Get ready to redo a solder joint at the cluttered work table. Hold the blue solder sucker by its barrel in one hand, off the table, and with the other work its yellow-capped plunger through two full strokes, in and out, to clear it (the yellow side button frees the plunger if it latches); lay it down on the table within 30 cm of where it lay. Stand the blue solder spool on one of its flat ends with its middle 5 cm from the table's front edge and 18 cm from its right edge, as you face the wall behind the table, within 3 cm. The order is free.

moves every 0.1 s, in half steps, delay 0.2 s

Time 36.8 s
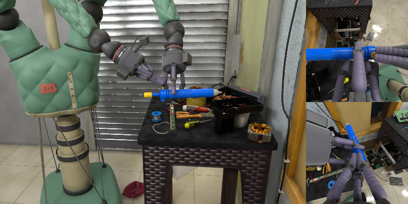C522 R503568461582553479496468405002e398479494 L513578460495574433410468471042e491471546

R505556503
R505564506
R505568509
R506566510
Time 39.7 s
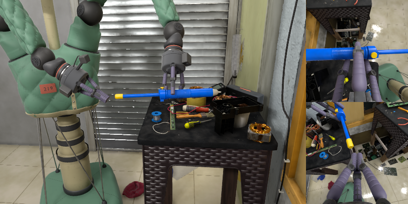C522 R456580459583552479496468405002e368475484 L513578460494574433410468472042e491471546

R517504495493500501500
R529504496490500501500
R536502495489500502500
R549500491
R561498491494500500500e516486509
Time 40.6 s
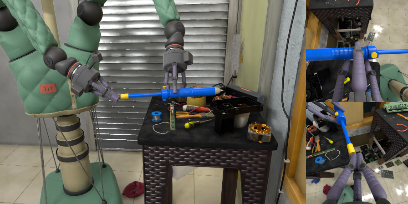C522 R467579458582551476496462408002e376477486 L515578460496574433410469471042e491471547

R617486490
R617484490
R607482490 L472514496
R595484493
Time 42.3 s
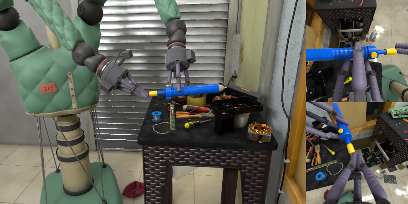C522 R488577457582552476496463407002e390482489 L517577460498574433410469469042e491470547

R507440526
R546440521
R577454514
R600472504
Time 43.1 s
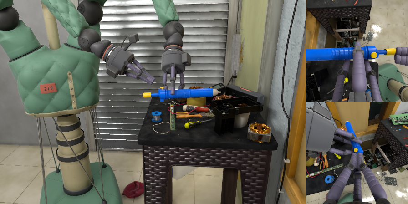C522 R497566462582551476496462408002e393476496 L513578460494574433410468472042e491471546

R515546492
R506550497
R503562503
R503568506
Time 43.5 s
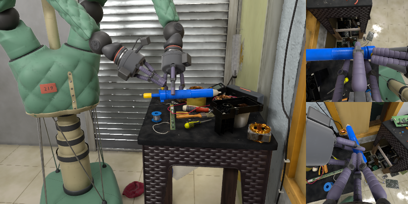C522 R504568461583550475496462408002e398481495 L513579460495575434410468471042e491471546

R501570507
R500566508
hold
hold
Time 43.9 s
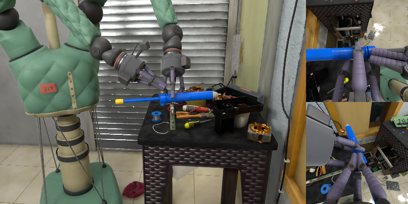C522 R504572461584548475495460408002e399485495 L513582460497576435409471470042e490472545

hold
hold
R503540506
R504524504
R503496503
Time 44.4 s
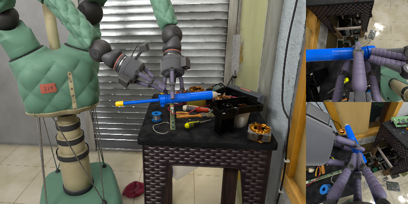C522 R504573461584547474494460408002e399485495 L513582460497576435409471470042e490473545

R499470501
R478452506
R452444506
R418450495 L505500506504508502500
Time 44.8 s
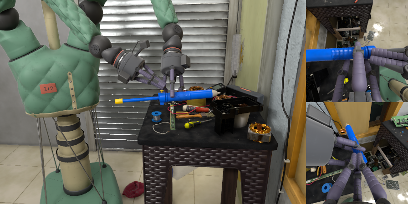C522 R504570461583550475495461408002e398482496 L512580460495575434409469471042e490471546

R392468478 L504504513508516500500
R377486465 L507504529518530500500
R375494459e382434482 L509506546527542497500
R372496459e381440483 L515506565534556493500
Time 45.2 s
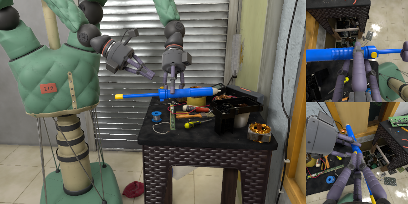C522 R492561462583551475496462408002e388472496 L513578461492575435409468474042e491470546

R371496460e376442487 L521506583540566491500
R373494460e377444489 L527508594543572485500
R378496462 L534508598545574481500
R401498467 L540510596542574475500
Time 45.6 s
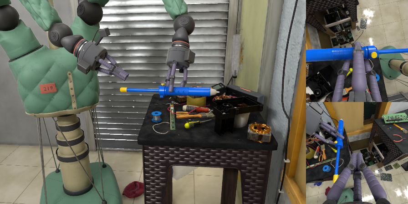C522 R471560455583550475496462408002e373466491 L514578471478585452404473496042e496468546

R428500476 L543512593540576473500
R460502485 L546514588534576469500
L546516582532578466500
L548520575529578463500
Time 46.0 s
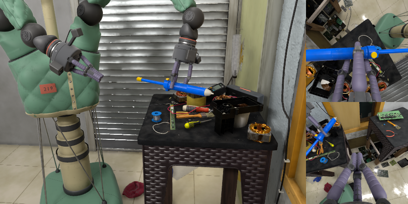C522 R453559450583550476496462408002e361461488 L519579487476596483407482531042e497467545

L548524569525578462500
L550528560519578459500
L551532554515578457500
L549534542510578457500
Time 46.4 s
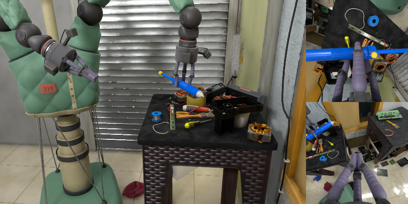C522 R451559449583551476496462408002e359461488 L526582500494600507425491566042e496466545

L546536534504580459500
L543536524501578462500
L537536515496576463500
L534536508493568466500
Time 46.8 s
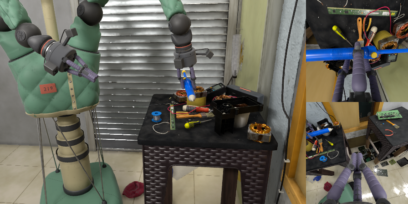C522 R451559449583551476496462408002e359461488 L534587509522597510459500591042e494465547

L530536500489560467500
L528536499488552468500
L529542496485542468500
L535552491486534467500
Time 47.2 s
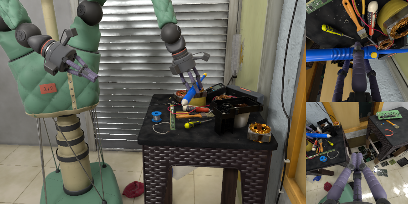C522 R451559449583551476496462408002e359461488 L540592512543590495498506600042e492468553

L540564488485526465500
L543572483487518471500
L545576478491512478500e475574509
L541570474e500552494
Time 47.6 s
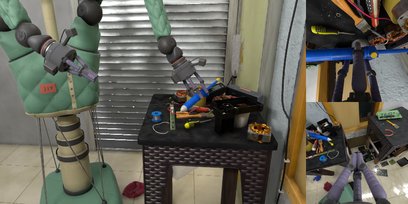C522 R451559449583551476496462408002e359461488 L546599512557579478520512597042e485481558

L537562475500502494500e509532489
L531548478e502518493
L524538482
L519528486
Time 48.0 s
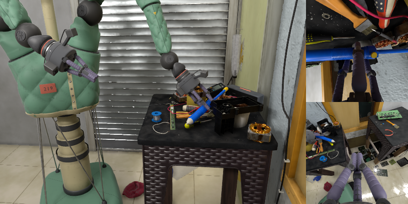C522 R451559449583551475496462408002e359461488 L552610508563573473527513596042e486495556

L516522488
L512518492
L509512495
hold
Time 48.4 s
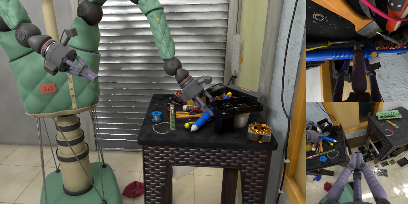C522 R451559449583551476496462408002e359461488 L555615506563572473526513596042e489500554

hold
R503504497500500500529 L503508497501500501515
hold
hold
hold
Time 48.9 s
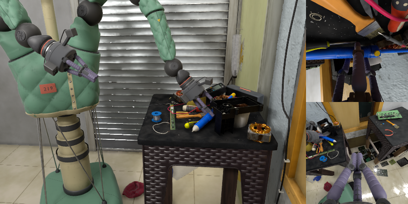C522 R451559449583551475496462408002e359461488 L556615506563572473526513596041e489501553

hold
hold
hold
hold
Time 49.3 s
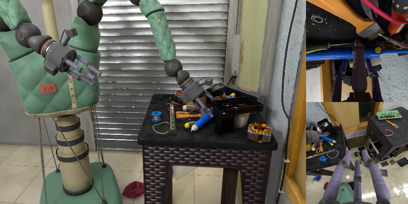C522 R451559449583551475496462408031e359461488 L556616506563573473526513596056e489501553

R503502497500500500540 L499494499
R503502497500500500540 L490484504
R503502497500500500540 L474468510
R503504497501500501540 L461452516e451416535
R503504497501500501540 L451438520e451398538
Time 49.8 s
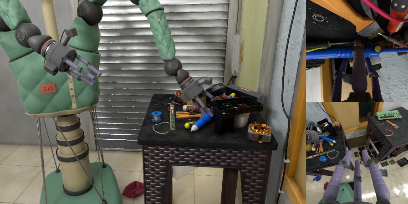C522 R451559449583550475496462408031e359461488 L555615506563573473526512596056e489500554

R503504497500500500540 L448424523e445386544
R503504497500500500532 L448410523500500500500
L452400521
L458396519e411386563
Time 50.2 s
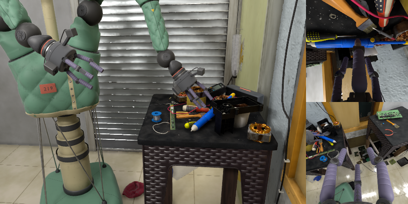C522 R451559450583551476496462408068e359461488 L547605509563573473527512596056e484489557

L464404516
L472426511
R504502496 L481450506
L494474503
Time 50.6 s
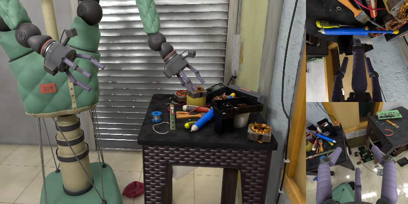C522 R451559450583551475496462408081e359461488 L539588513564572473527513596056e476474564

hold
hold
hold
hold
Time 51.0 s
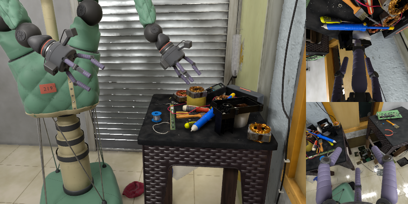C522 R451559450583551475496462408081e359461488 L536581514563572473527513596056e472468567

hold
hold
hold
hold
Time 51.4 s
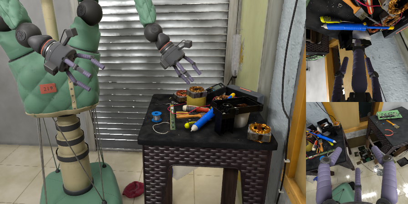C522 R451559450583551475496462408081e359461488 L536581514563572473527513596056e472468567

hold
hold
hold
hold
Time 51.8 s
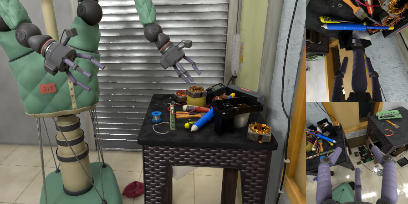C522 R451559450583551475496462408081e359461488 L536581514563572473527513596056e472468567

done
